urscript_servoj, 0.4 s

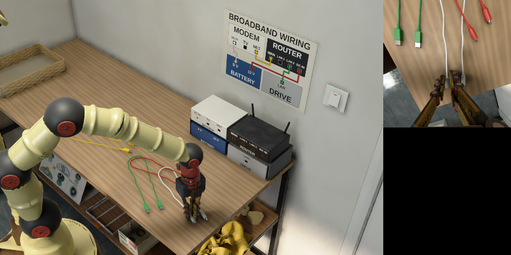R joints 11 -10 49 89 -1 51 78, 512 -97 29, 0 -1 -100, 100 3 0, 11. Torso joints 32. Camera 24 -1048 1277, 36 69 -62, 89 -45 0
servoj([0.1943, -0.1713, 0.8526, 1.5547, -0.0125, 0.8960, 1.3535])
rq_move(234)
set_torso([0.032])

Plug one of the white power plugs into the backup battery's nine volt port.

servoj([0.1393, -0.1977, 0.7553, 1.5192, -0.0093, 1.0598, 1.1881])
rq_move(255)
